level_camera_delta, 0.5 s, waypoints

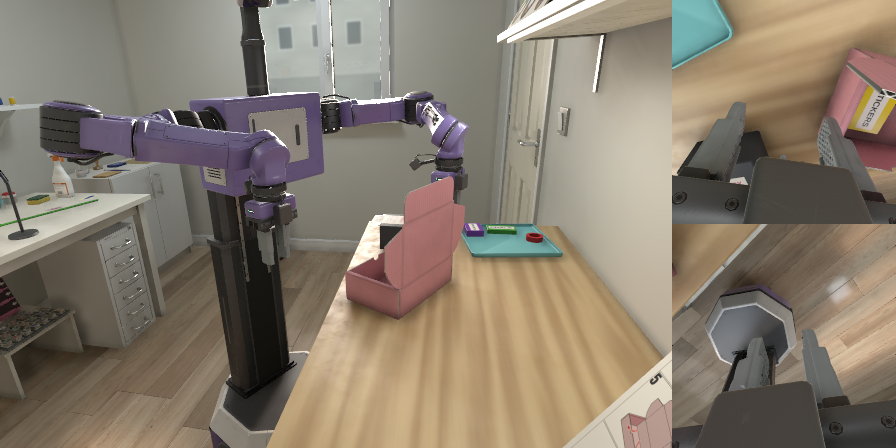R -142 338 791, 0 100 0, -68 0 -74, 32. L 271 349 1021, 0 100 0, -66 0 -76, 66. Base. Camera 1305, -2 33 94, 100 5 0

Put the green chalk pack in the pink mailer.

R500499500 L660526622500467500500 B500500500
